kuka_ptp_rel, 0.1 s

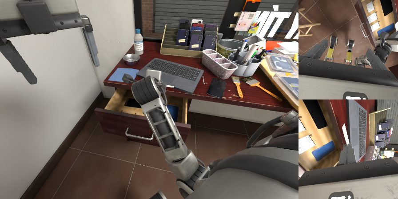R joints 10 -3 -8 126 -43 -92 -57, 458 -298 248, 60 -59 -55, 39 -38 84, 0. L joints 120 8 -91 81 119 -97 74, 403 -26 441, 0 0 -100, 0 -100 0, 110. Torso joints 273. Camera 109 -44 580, 61 -38 -69, -53 -85 0

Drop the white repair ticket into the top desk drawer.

R: PTP_REL {A1 0.97, A2 -0.42, A3 0.58, A4 -0.68, A5 1.88, A6 -3.01, A7 -0.17}
